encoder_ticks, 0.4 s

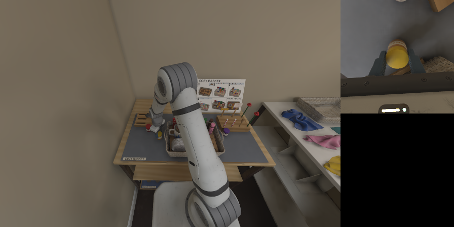R joints -26 37 113 0 30 -31, 497 215 57, 0 0 -100, 84 -54 0, 41. Torso joints 553. Base. Camera 5 147 748, 71 -2 -70, -3 -100 0
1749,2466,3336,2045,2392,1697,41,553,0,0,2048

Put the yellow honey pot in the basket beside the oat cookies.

1749,2438,3336,2044,2420,1698,31,553,0,0,2048
